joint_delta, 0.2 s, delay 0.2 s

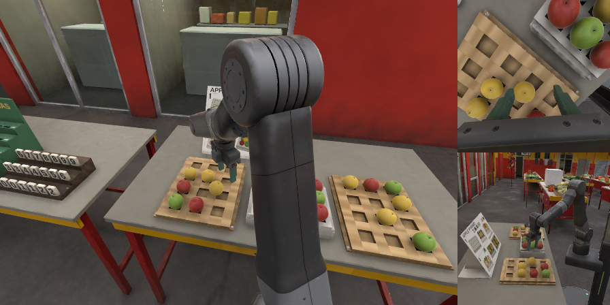R joints -59 33 84 -4 62 83, 382 384 111, 6 -2 -100, -38 -93 -1, 68. Torso joints 439. Base. Camera -97 51 626, 67 45 -59, 56 -83 0

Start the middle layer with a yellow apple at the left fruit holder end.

R476541464538505506499 B500500500
